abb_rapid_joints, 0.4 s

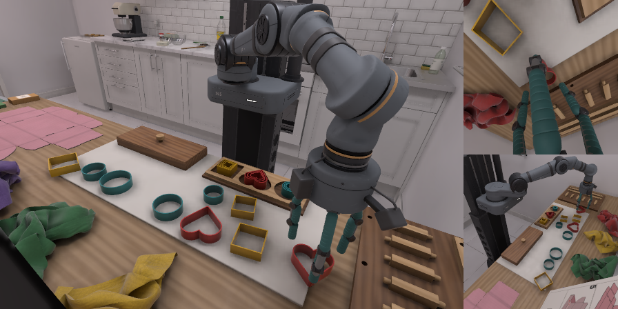R joints -23 -25 66 46 -22 80 104, 545 436 56, 0 1 -100, -98 -18 0, 91. Torso joints 744. Camera 901 440 437, -76 -41 -50, -49 87 4
MoveAbsJ [-22.9,-24.6,65.8,46.3,-22.4,80.0,104.2], vmax, fine, tool0;
g_MoveTo 91.4;
Set_torso [743.7];

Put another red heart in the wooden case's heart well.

MoveAbsJ [-22.9,-25.0,68.0,46.4,-21.9,77.3,105.3], vmax, fine, tool0;
